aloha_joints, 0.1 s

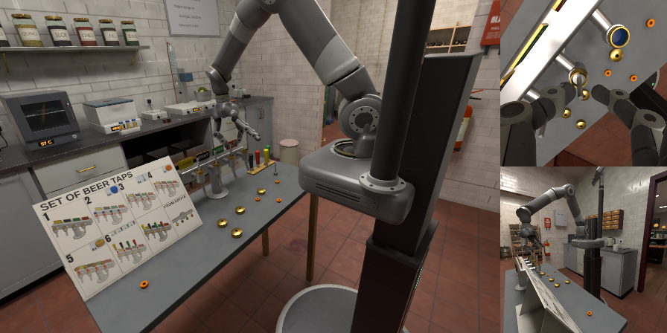R joints -27 30 -27 102 -5 65 114, 585 43 1062, -6 -5 -100, -71 -70 8, 18, tips 0 -22 176, 30 117 163, 0 20 178, -30 122 160. Torso joints 846. Base. Camera -190 668 1392, 66 -62 -42, -70 -71 -6
[-0.470, 0.525, -0.465, 1.773, -0.092, 1.129, 1.988, 0.12, 0.000, -0.022, 0.176, 0.030, 0.117, 0.163, 0.000, 0.020, 0.178, -0.030, 0.122, 0.160, 0.846, 0.000, 0.000, 0.000]

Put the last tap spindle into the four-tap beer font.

[-0.405, 0.539, -0.473, 1.723, -0.104, 1.174, 1.909, 0.12, 0.000, -0.022, 0.176, 0.030, 0.125, 0.156, 0.000, 0.020, 0.178, -0.030, 0.123, 0.158, 0.846, 0.000, 0.000, 0.000]
